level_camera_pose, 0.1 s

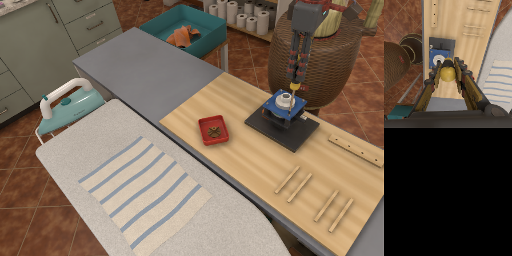R 225 455 575, 1 100 -1, -60 0 -80, 31. Camera 747, -9 75 66, 99 12 0
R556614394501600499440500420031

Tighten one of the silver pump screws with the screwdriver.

R556614394501600500490500400022
